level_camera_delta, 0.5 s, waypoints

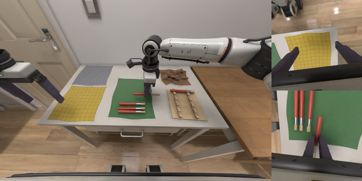R 60 395 332, 0 100 -1, 4 1 100, 15. L -393 316 232, 0 100 0, -100 0 0, 128. Base. Head 0 48. Camera 1259, 0 74 67, 100 0 0

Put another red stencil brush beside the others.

R420515495501504499494 L499500501500500500500 B500500500
